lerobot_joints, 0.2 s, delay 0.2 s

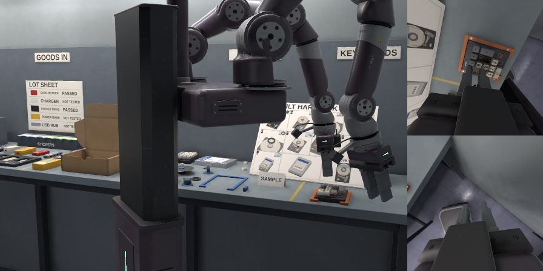R joints 20 30 53 108 -1 -30 -18, 338 -287 948, 30 -10 -95, -3 -99 10, 28. L joints -24 54 27 82 -2 10 -19, 456 14 926, 11 -4 -99, -70 -71 -5, 17. Torso joints 888. Base. Camera -491 -983 1245, 45 88 -15, 89 -46 0
{"right_j1.pos": 19.6, "right_j2.pos": 30.2, "right_j3.pos": 52.7, "right_j4.pos": 108.2, "right_j5.pos": -0.6, "right_j6.pos": -29.6, "right_j7.pos": -18.2, "right_grip.pos": 30, "left_j1.pos": -24.0, "left_j2.pos": 53.8, "left_j3.pos": 26.9, "left_j4.pos": 81.7, "left_j5.pos": -1.5, "left_j6.pos": 10.5, "left_j7.pos": -19.1, "left_grip.pos": 18, "t1.pos": 887.7, "forward.pos": 0.0, "left.pos": 0.0, "turn_left.pos": 0.0}

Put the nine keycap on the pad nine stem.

{"right_j1.pos": 19.7, "right_j2.pos": 30.2, "right_j3.pos": 52.8, "right_j4.pos": 108.3, "right_j5.pos": -0.8, "right_j6.pos": -29.8, "right_j7.pos": -18.1, "right_grip.pos": 30, "left_j1.pos": -26.2, "left_j2.pos": 65.7, "left_j3.pos": 20.2, "left_j4.pos": 68.7, "left_j5.pos": -0.1, "left_j6.pos": 26.2, "left_j7.pos": -23.5, "left_grip.pos": 13, "t1.pos": 887.8, "forward.pos": -0.1, "left.pos": 0.0, "turn_left.pos": 0.0}
